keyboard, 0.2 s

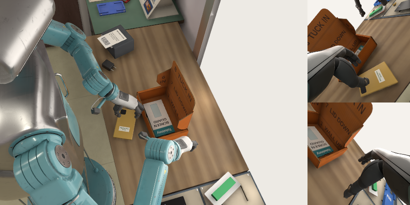R 144 957 394, -1 100 0, 83 0 55, 96, tips 15 -9 124, 21 102 125, 4 102 126. L -37 998 569, 0 100 0, -100 0 -4, 51, tips 15 -14 124, 21 -80 125, 4 -80 125. Base. Camera 1883, 5 84 53, 100 -6 0

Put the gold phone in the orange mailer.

R> x1 L> a4 f12 w1 e4 z24 thumb 0 11 0 index 0 -11 0 middle 0 -11 0
